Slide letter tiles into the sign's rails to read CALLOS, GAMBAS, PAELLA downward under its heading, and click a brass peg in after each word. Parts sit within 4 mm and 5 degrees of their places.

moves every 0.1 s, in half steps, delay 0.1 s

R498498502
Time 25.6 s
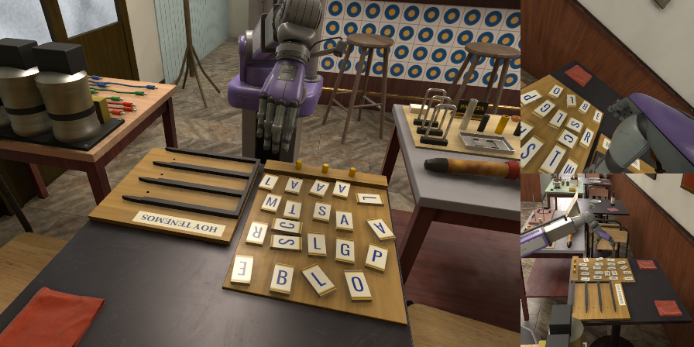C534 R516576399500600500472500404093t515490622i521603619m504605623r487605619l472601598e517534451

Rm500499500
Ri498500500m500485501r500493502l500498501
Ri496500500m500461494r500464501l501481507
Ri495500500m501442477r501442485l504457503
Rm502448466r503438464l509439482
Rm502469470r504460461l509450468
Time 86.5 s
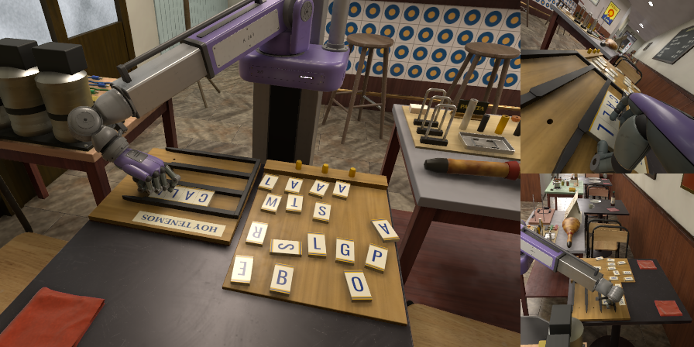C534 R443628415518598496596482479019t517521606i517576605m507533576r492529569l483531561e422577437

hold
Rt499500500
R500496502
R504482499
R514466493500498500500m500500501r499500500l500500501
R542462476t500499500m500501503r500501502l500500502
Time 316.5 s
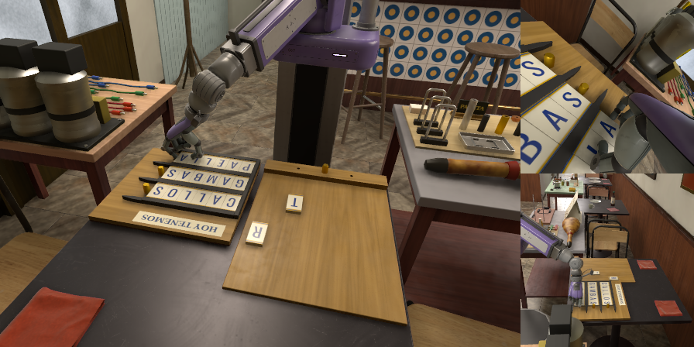C534 R450628455516599497403516520019t517521605i517577605m507533575r492529569l483531561e484564473

R500496500
R498482500500500502500
R498466498501500504500
R495452493503500513500t500499500m500501504r500501503l500500502
R492448488504500521500t499499500m499502507
R490464488504500521500i500500501m499503508r499501503l500499505
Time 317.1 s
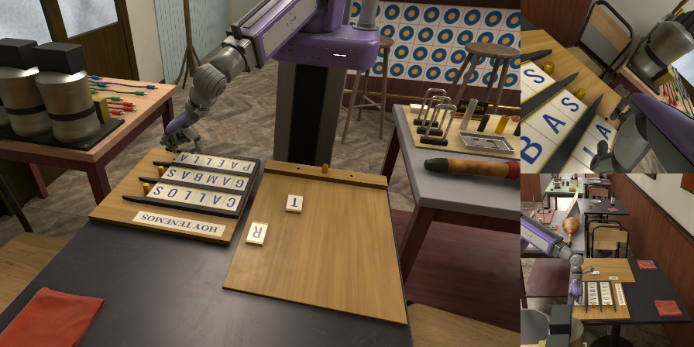C534 R450622454512599498403512520019t517521605i517577604m507533576r492529570l483531561e486560472

R494484491503500517500m499502507r499501503l500500505
R495494493r499501503
R498498498m500501503r500501503
Rr500501503l500501503
Rr500500502
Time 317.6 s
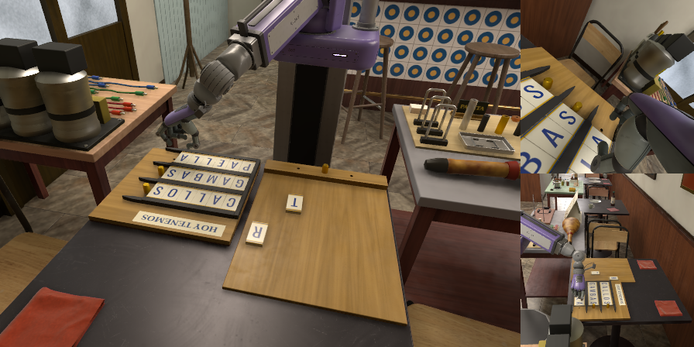C534 R448617452500600500402500520021t516520605i517577605m506536585r491531576l483531567e489558469

Rl500501502
Rl500501502
Rt500499501i500501501m500500501
Rt501495507i500507509m499506512
Rt502485513i502517514m498524529
Rt501476515i504521512m499546534
Rt498476510i506518505m501555525
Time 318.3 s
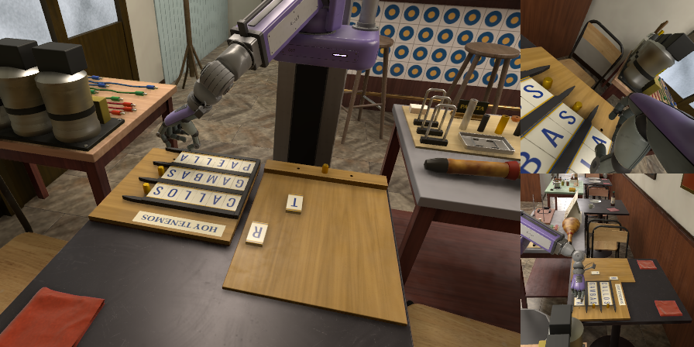C534 R448617452500600500402500520034t517515612i517584614m505542599r491531578l482532569e489558469

Rt498484504i506510501m502548510l500501501
Rt498492500i504505499
hold
Rm500504499
R507494495500502500500t499504500i500497501m500497499l500500501
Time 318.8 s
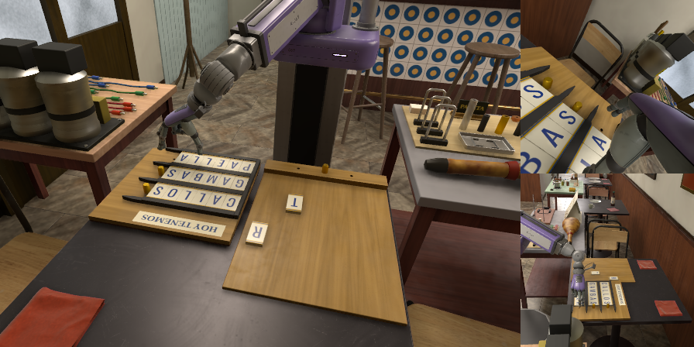C534 R448617452500600500402500520093t516491622i524603619m506604623r491531578l482532570e489558469

R517486487500504500500t500508500i500494502m500493500
R532482472500506500500t500511500i500491503m500490500
R554484454500510500500t500511500i500490502m500489500
R573488441500512500500t500511500i500489502m500489500
R586494438500514500500t500511500i500490501m500489500
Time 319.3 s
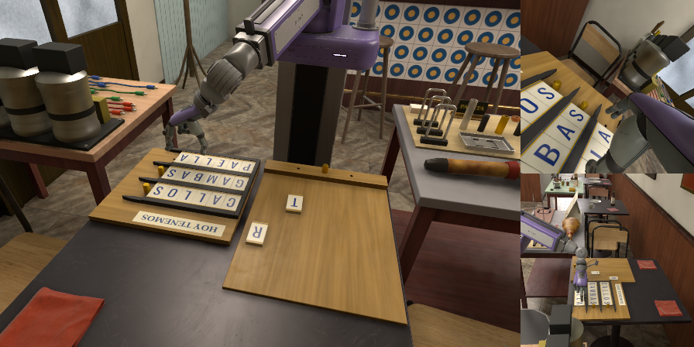C534 R454614446500600500403500525079t515501622i524595622m506595623r491531578l482532570e494556464

R594496439500514498500t500510500i500490501m500489500
R597498446500516498500t500507500i500490500m500488500
R603500456500516498500t500506500i500489500m500488500
R606500469500516498500t500505500i500489500m500488500
R610500481498514498500t499506500i500489500m500493500
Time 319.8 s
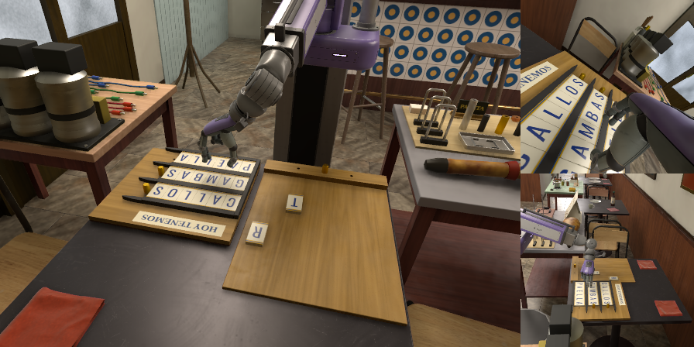C534 R479614432499600500407499538049t516514622i524579623m506577623r491531578l482532570e513556448

R611500494498514498500t499506500i500495500m500495500
R611500504500514498500t500507500i500495500m500496500
R609498514500514498500t500508500
R610498520500514498500t500504500
R609500528500512498500t500505500
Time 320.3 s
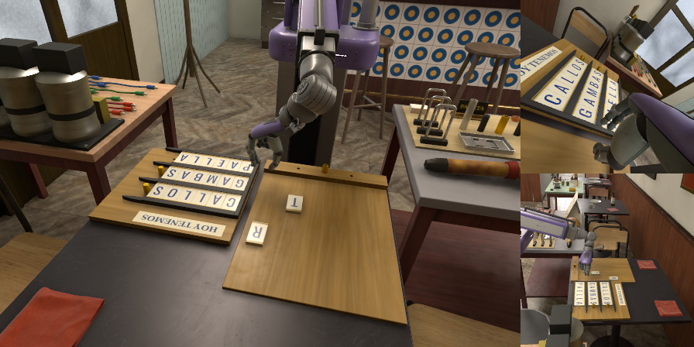C534 R507613430499600499413500549029t515524622i524568623m506567623r491531578l482532570e535556444

R608500532501512496500t500504499i500498500m500498499r500500498l501500499
R607500536501512496500t500502500i499500500m500501500r500500499l500500501
R603500537500512498500i500501500m500501500l500500501
R594500538500510498500i500501500m500501500
R579498532500508498500
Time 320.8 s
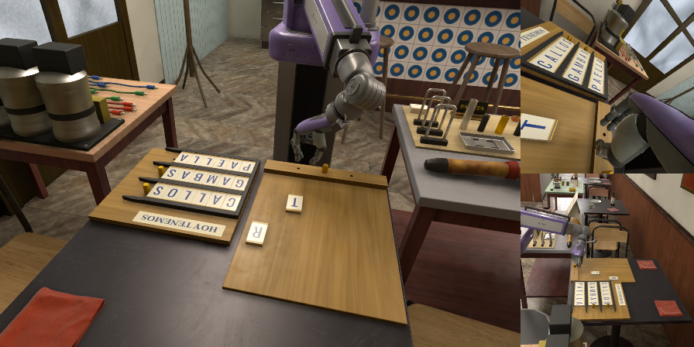C534 R535613438499600499419500558024t515528622i523567623m506567623r491531578l482532570e557555449

R556498524503506496500
R532504515503504496500
R513510507
R502512502
R498512502
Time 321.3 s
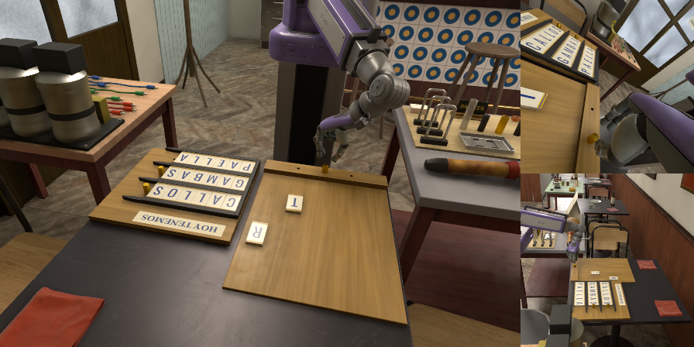C534 R548614443500600500421500562025t515528622i524567623m506567623r491531578l482532570e566556452

R498508502
hold
hold
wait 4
R496498501
hold
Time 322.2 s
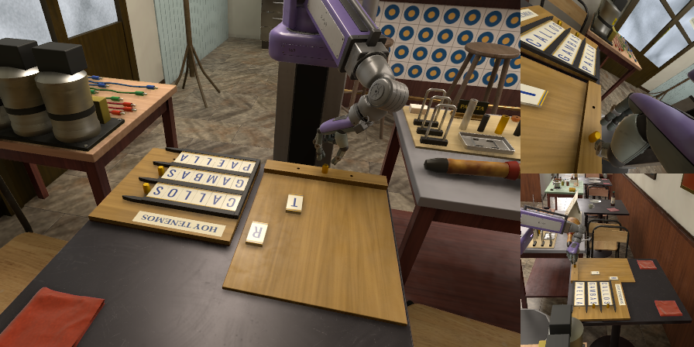C534 R548616443500600500421500562025t515528622i524567623m506567623r491531578l482532570e566557452

hold
hold
R500512500498502500500
R500524498
R500526498
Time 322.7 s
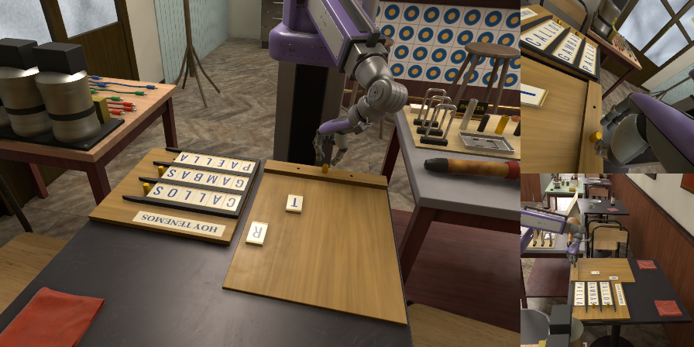C534 R548618443500600500422501563025t515528622i524567623m506567623r491531578l482532570e566558452

R498520500
R498516502
R498510502
hold
R498500500
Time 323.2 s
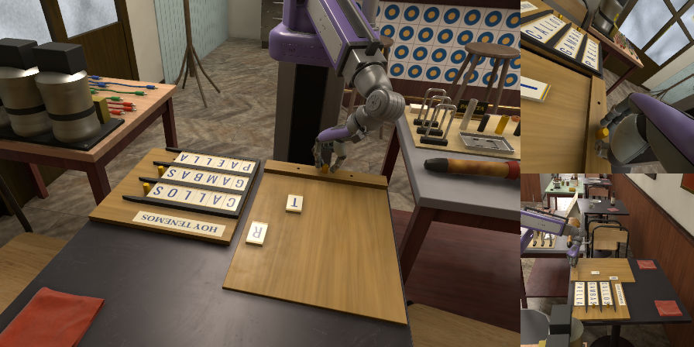C534 R548622443500600499422501563025t515528622i524567623m506567623r491531578l482532570e566562451

Rt500503500i500498500m500499500
Rt500506500i500495500m500496501
Ri500494500
Rt500505500i500494499m500495500
Rt500505500i500495499m500494500
Rt500504499i500499500m500497499l501500500
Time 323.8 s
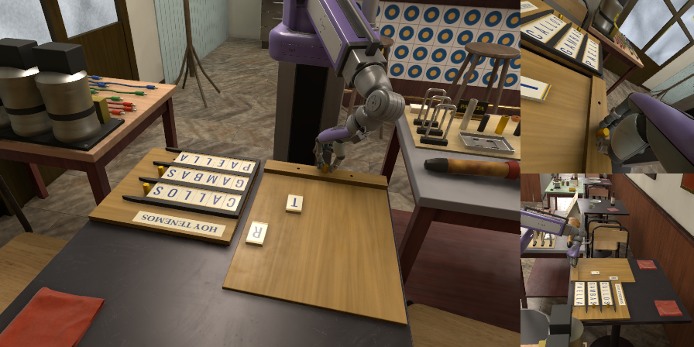C534 R548623443500600499422501563013t515534622i524561622m506562623r491531578l482532570e566563451

Rt501510496i499497499m500495498r500499497l501500497
Rt502515493i498494498m500493496r500499496l502499496
R500498502t501510496i499495499m500495497r500499496
R500492502t500508497r500499496l502500496
R498488502r500499496l502500496
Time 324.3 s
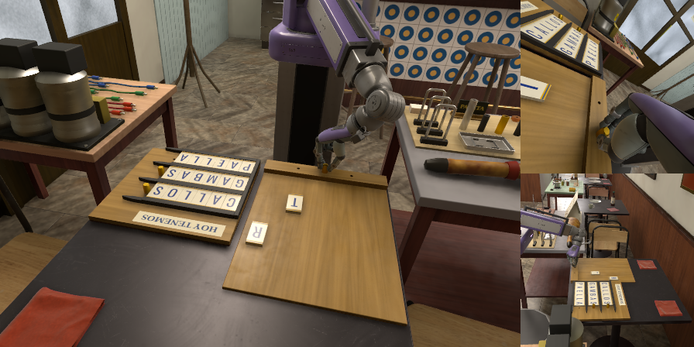C534 R548622443500600499422501563009t516537621i523561622m507561623r492530575l483531566e566563451

R498490502r500499496
Rr500499496l501499496
hold
Rt501509497m499495498r500499496l500499497
R498496502t501510496i499495499m499494498r500499496l500500498
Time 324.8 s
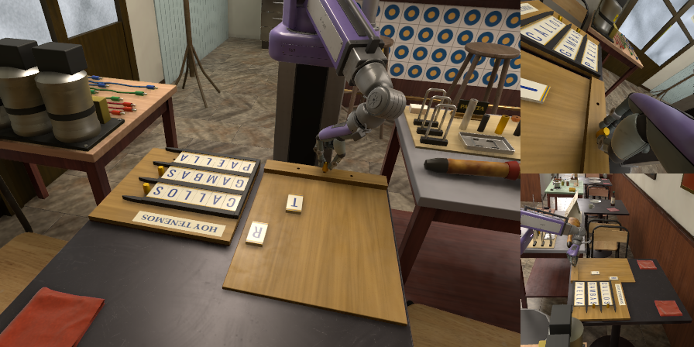C534 R548621443500600499422501563009t515536621i524560622m507561622r492529570l484530560e566561451

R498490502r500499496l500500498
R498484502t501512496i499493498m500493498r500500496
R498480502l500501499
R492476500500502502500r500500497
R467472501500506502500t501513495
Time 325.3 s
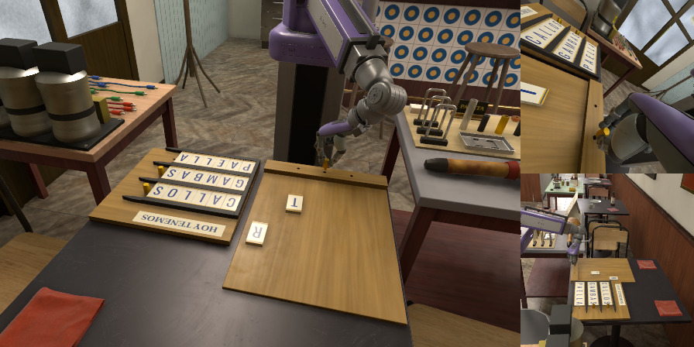C534 R548618443500600500422501563009t515536621i524559622m506560623r492528566l483531557e566559451

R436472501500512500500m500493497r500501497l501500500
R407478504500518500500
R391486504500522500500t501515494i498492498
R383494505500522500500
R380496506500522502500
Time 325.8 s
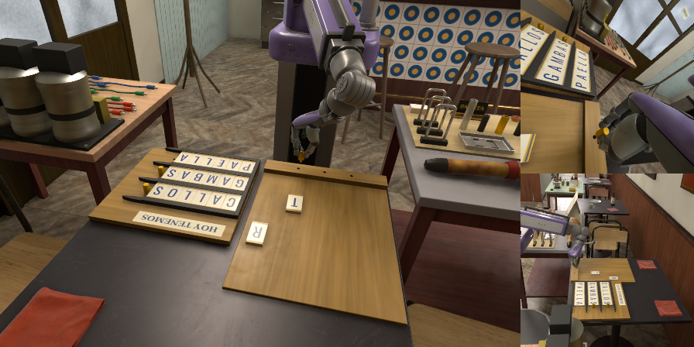C534 R528613443501600500432501573008t514537621i524560622m506559622r492529564l483531556e551554450

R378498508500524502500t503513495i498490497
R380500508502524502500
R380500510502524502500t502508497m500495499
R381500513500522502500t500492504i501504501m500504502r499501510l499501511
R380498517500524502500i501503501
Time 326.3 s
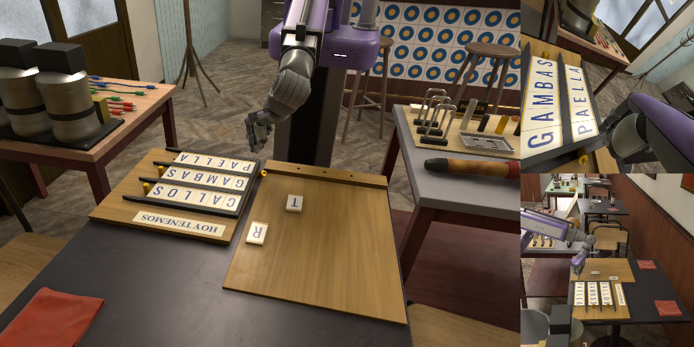C534 R497612445501600500448500586000t515545618i523554621m506554621r492529564l483531557e523555447

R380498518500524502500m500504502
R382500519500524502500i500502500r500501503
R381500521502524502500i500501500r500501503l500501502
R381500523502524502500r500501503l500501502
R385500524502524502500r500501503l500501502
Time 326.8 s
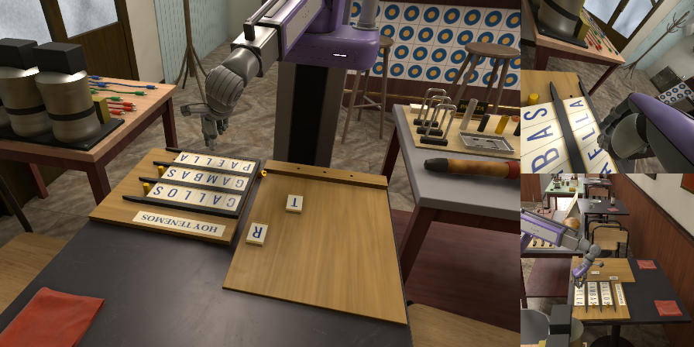C534 R467612450501600500468500595006t515538622i523558622m506558623r492531576l482532567e493555447

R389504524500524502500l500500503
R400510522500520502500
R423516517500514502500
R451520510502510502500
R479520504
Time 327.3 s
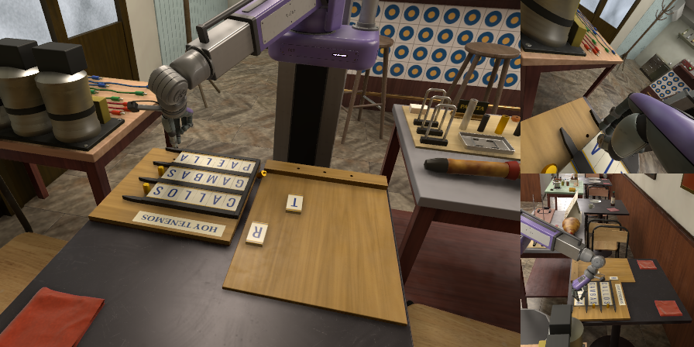C534 R443615456501600500485500599006t515537622i524558622m506558623r492531578l482532570e467557448

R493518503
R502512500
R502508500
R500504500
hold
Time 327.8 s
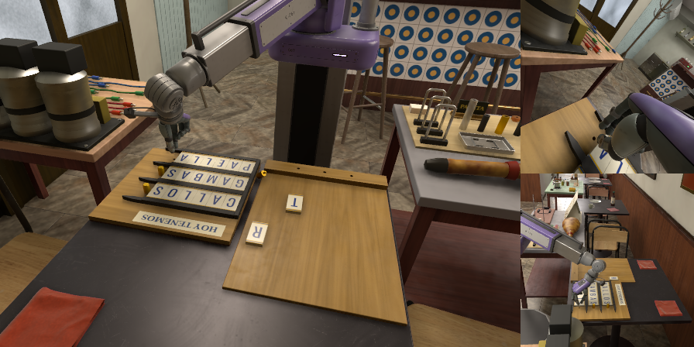C534 R441619456500600501486499599006t515537622i524558622m506558623r492531578l482532570e464561447

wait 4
R502498500
hold
hold
hold
Rt500498500i500503501
Rt500489502i500514502m499496497
Rt499473503i497529501m499485484
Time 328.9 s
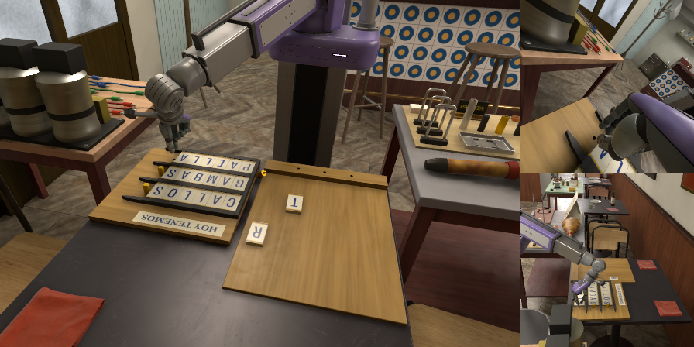C534 R441619456500600501486499599007t515537622i524559622m506558623r492531578l482532570e464561447

Rt500459501i495535498m499481475
Rt501466499i493531495m501483469
Rt501479497i495519495
Rt500489497i497509497
Ri498503499m500500495
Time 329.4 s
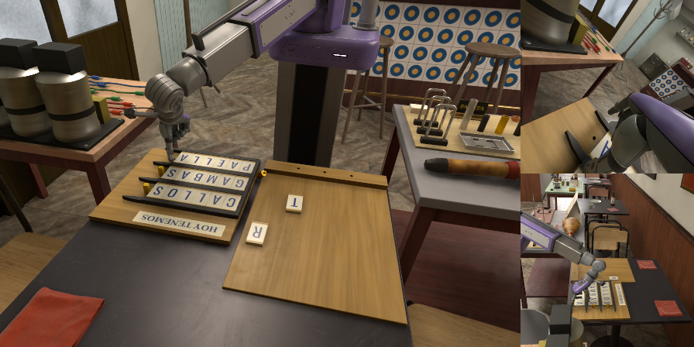C534 R441619456500600501486499599058t515496624i517600620m506537591r492531578l482532570e464561447

Rm500500498
R502494500t500503500i499497501
R502484500t500507500i500493502
R500482502t500510500i500491503
R500490502t500511500i500490503
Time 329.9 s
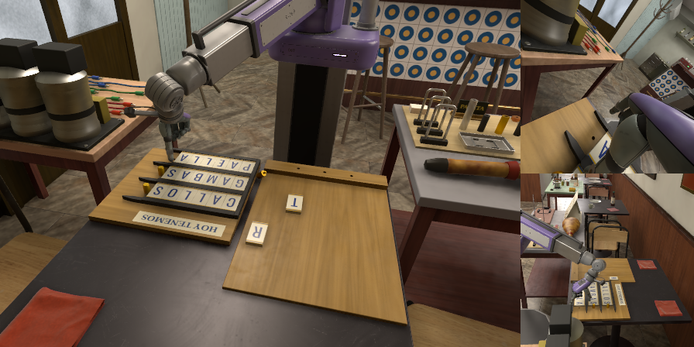C534 R441617456500600501486499599060t515494622i515600620m506536587r492531578l482532570e464560447

Rt500511500i500491502
Rt500511500i500491502
Rt500510500i500490501
Rt500508500i500489501
Rt500506500i500489500
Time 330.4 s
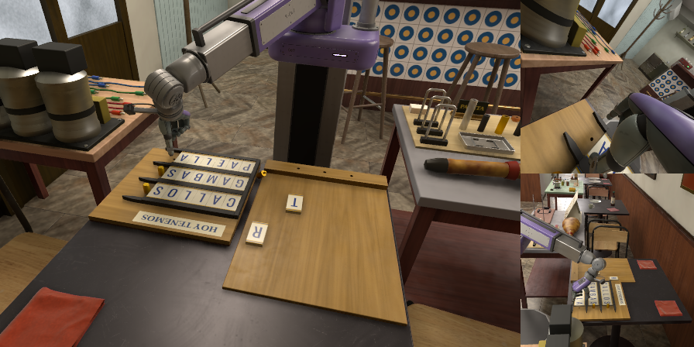C534 R441616456500600501486499599036t515510622i516586623m506536587r492531578l482532570e464559447

Rt500504500i500489500
Rt500504500
R500498500t500506500i499494500
R501498496t500508500i499496500 B498499500
R502498492t500508500 B496499500
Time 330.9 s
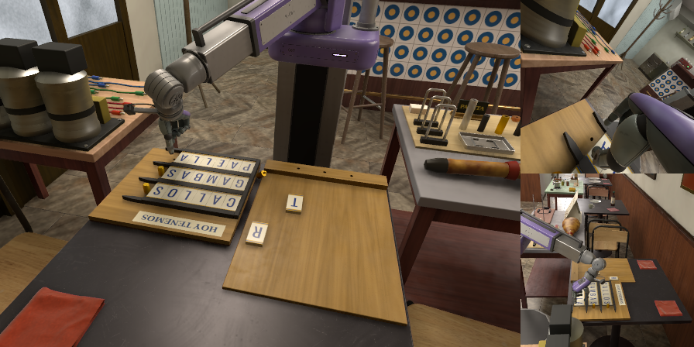C534 R441616456500600501486499599021t515518622i516571623m506536587r492531578l482532570e464559447

R500498492t500499500i500496500 B495498500
R500498490t500504499i501492499m500500498r500499498l501500499 B494498500
R501500486t500502500i500499500m501500500r499500500l501500500 B493497500
R502498482t500504499i500499500 B491497500
R502498480t500502500i500504500m500500501 B490496500
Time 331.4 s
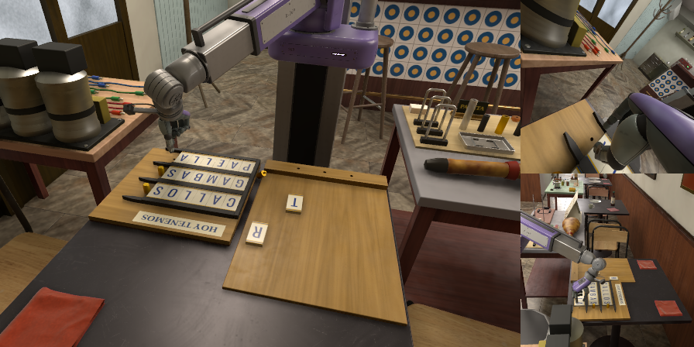C534 R441616456500600501486499599011t515525622i515564622m506536586r492531578l482532570e464559447

R502498478 B489496500
R503500474 B488495500
R502498472 B487495500
R501498474 B487495500
R502498470 B486495500
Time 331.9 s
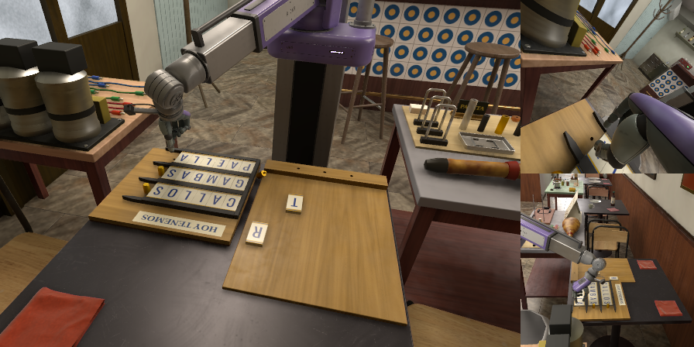C534 R441616456500600501486499599010t515527622i516567622m506536587r491531578l482532570e463559448

R504498468 B485494500
R504498468 B484494500
R502500468 B484494500
R503500466 B484494500
R502498468 B484494500
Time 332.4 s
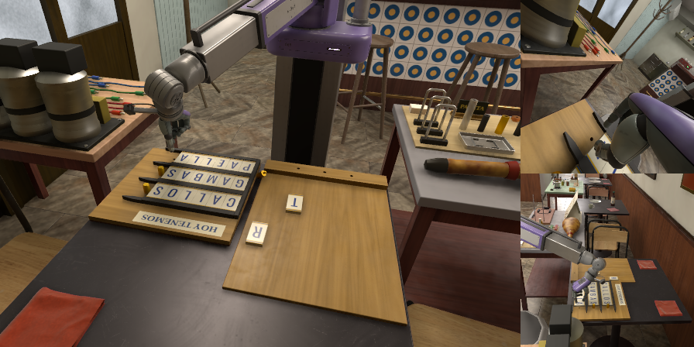C534 R441616456500600501486499599010t515527622i516568622m506536587r491531578l482532570e463560448

R502498468 B484494500
R502498468 B484494500
R502500468 B485494500
R502500470 B485494500
R504498470 B486494501
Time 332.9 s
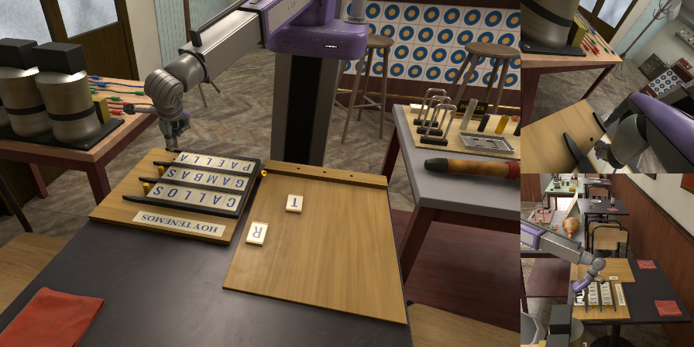C534 R441616456500600501486499599010t515527622i516568622m506536587r491531578l482532570e462560449

R504498472 B486495501
R504498472 B487495500
R503498474 B488495499
R500498478 B489496500
R500500480 B490496500
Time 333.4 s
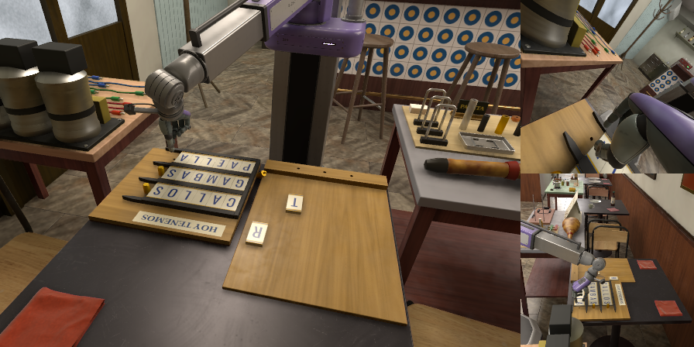C534 R441616456500600501486499599010t515527622i516568622m506536587r491531578l482532570e462560449

R504498482 B491497500
R503498486 B492497500
R502498488 B494498500
R500498490 B495498500
B497498500
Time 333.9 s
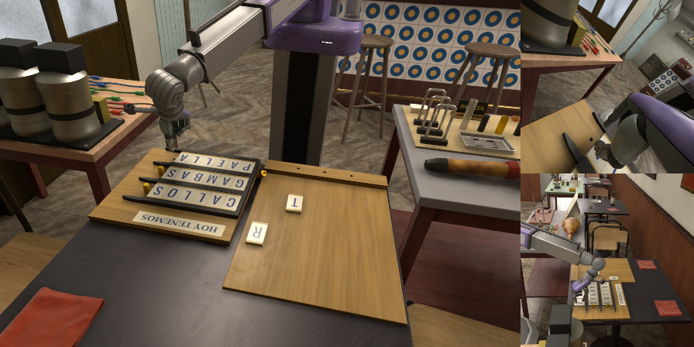C534 R441616456500600501486499599010t515527622i516568622m506536587r491531578l482532570e461560450

R500498498 B498499500
hold
hold
hold
hold
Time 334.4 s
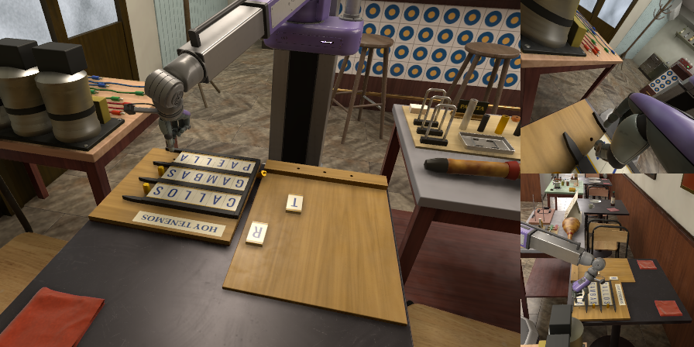C534 R441616456500600501486499599010t515527622i516568622m506536587r491531578l482532570e461560450

R506498501500494500500
R513498498500486500500
R521498496500476500500
R527498495500470500500
R532498494500464502500
R534498493498460502500
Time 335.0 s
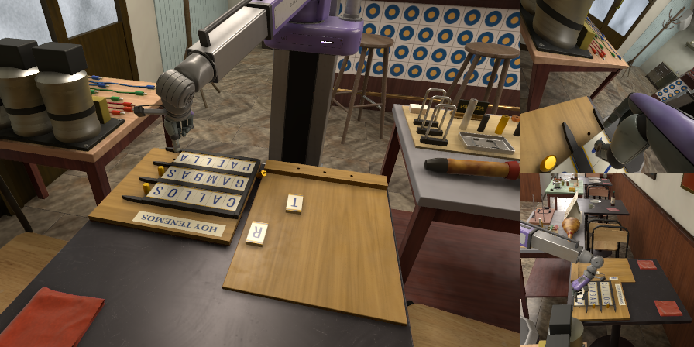C534 R445616455500600501471499596010t515527622i516568622m506536587r491531578l482532570e468560451

R536498493498460500500
R536498493500460500500
R536498493500460502500
R534498495498462502500
R534498495498462500500
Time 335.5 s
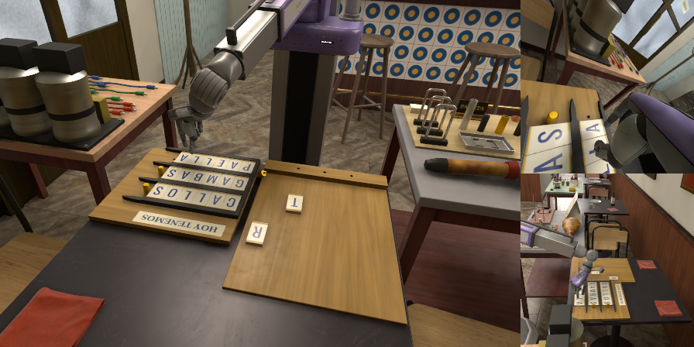C534 R454616453499600500439499579010t515527622i516568622m506536587r491531578l482532570e484560455

R534498493500460500500
R536500493500460500500
R534498493498460500500
R534498493498460500500
R534498493498460500500
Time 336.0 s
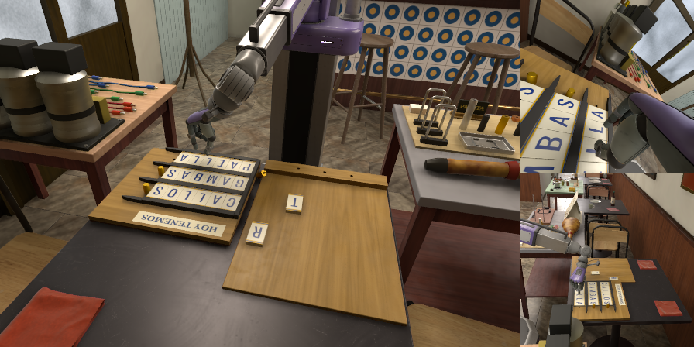C534 R463616450499600499415500553010t515527622i516568622m506536587r491531578l482532570e497559462

R534498495498462500500
R536498495498460500500
R534500495498460500500
R534500493498460500500
R534498493498462500500
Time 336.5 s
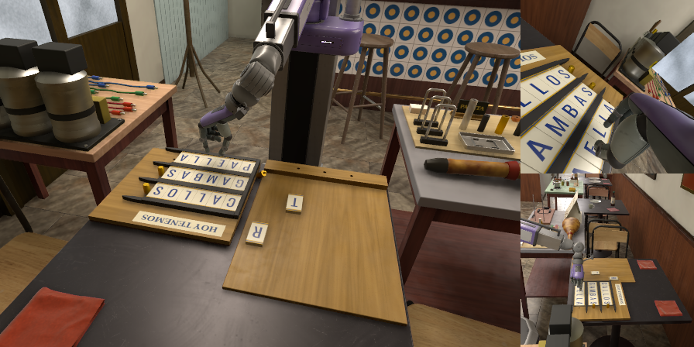C534 R472616448500600498402500520010t515527622i516568622m506536587r491531578l482532570e507559471

R534498493498462500500
R534498493498460500500
R534498493498460500500
R534498495498460500500
R532498494498460500500
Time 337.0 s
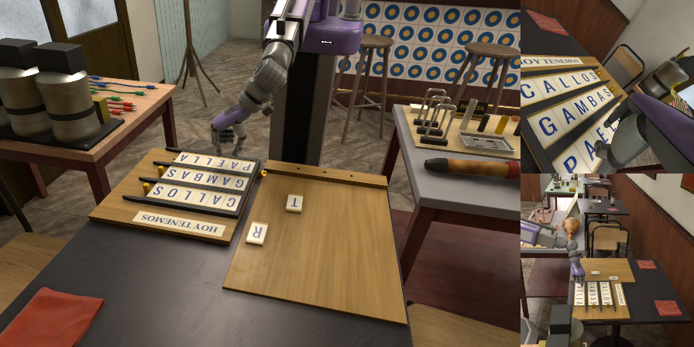C534 R482616446500600497401500484010t515527622i516568622m506536587r491531578l482532570e514558479

R532500494498460500500
R534500493498462498500
R534498493498462498500
R534498493498460498500
R532500492498460500500
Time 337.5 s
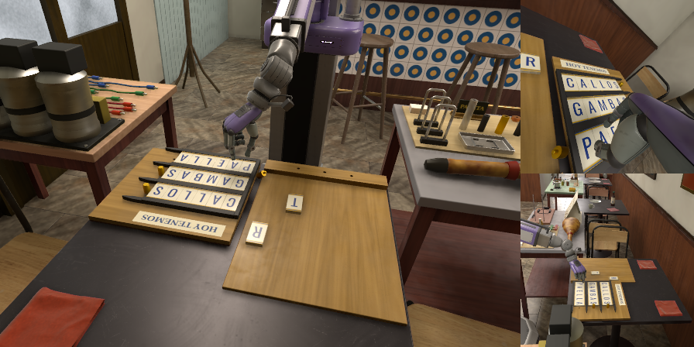C534 R491616444502600497413500451010t515527622i516568622m506536587r491531578l482532570e517558485

R532502492498460500500
R534504493498460498500
R534506493498460498500
R530510494498462498500
R527512495500466498500
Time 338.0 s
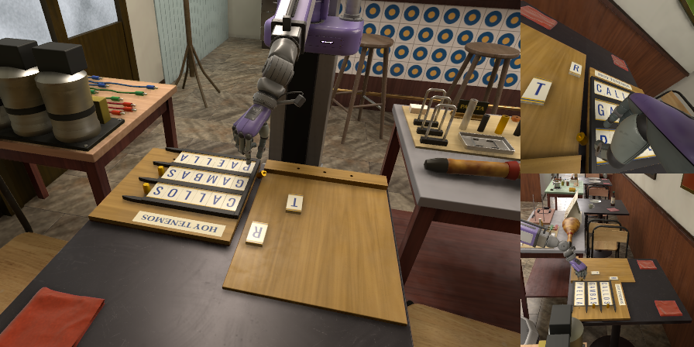C534 R500617441503600497436500423010t515527622i516568622m506536587r491531578l482532570e518558490

R521514496500476498500
R513516497498484500500
R506510499498492500500
hold
R500500502
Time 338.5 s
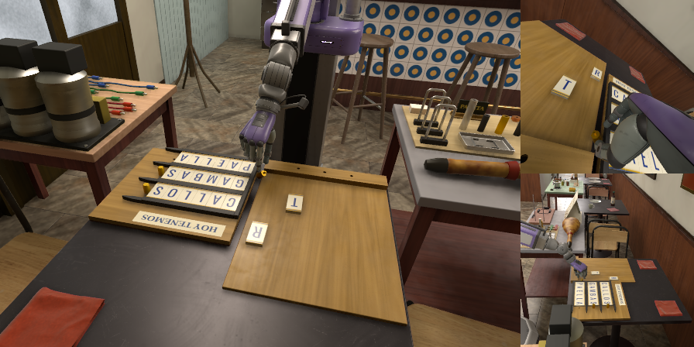C534 R505621440504600497453499412010t515527622i516568622m506536587r491531578l482532570e518561490

hold
hold
hold
R498506500502500498500t500503500i500502500
R498516500i499500500
R498522500
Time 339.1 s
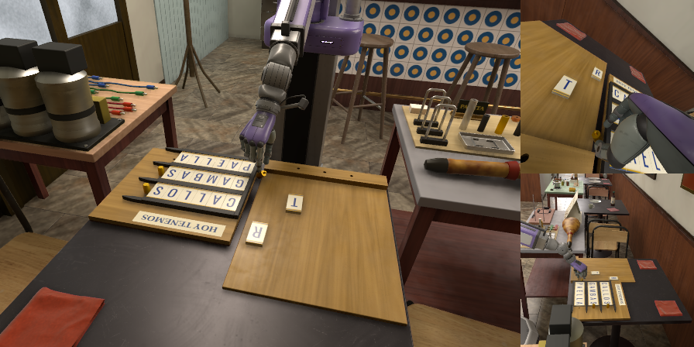C534 R505621440505600498453500412010t515527622i516568622m506536587r491531578l482532570e517562490

R498522502
R500520502
R500516502i500499500
hold
hold
